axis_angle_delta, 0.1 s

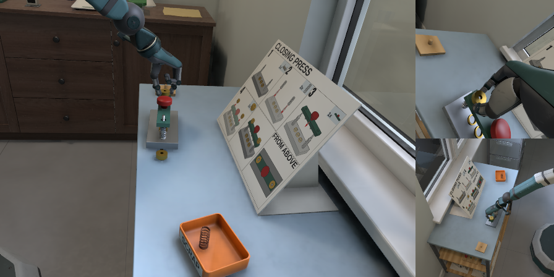R 695 -4 98, 0 0 -100, 100 -3 0, 14, tips 13 24 124, 16 63 125, 7 44 71. Camera 287 -837 502, 49 71 -51, 85 -51 10

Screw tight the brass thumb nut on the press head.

position: 0.0 0.1 0.0; gripper: 1.9; thumb: 0.2 -0.4 0.0; index: -0.1 0.5 0.0; middle: 0.0 0.0 -0.1
